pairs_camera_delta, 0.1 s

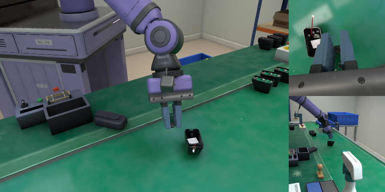R 64 59 513, 10 99 11, -99 11 -5, 13. Camera 413, -5 -86 -51

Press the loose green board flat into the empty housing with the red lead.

position x=+32 y=+11 z=-7 rotation rx=-0.9 ry=+0.8 rz=-2.7 grip=-6
